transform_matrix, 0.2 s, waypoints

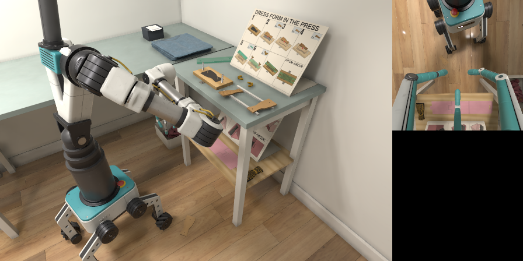R 386 -118 618, -12 0 -99, 73 67 -9, 60, tips 0 -36 200, 32 18 199, -32 18 200. Base. Camera -195 -908 1382, 55 55 -63, 68 -73 -5
matrix: -0.671 0.733 -0.115 0.386 0.738 0.675 -0.003 -0.118 0.075 -0.087 -0.993 0.618; gripper: 0.060; thumb: 0.000 -0.036 0.200; index: 0.032 0.018 0.199; middle: -0.032 0.018 0.200
base: 0.000 0.000 0.000

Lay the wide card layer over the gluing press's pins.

matrix: -0.666 0.728 -0.163 0.379 0.738 0.675 0.000 -0.118 0.110 -0.120 -0.987 0.576; thumb: 0.000 -0.037 0.200; index: 0.031 0.018 0.200; middle: -0.032 0.019 0.200
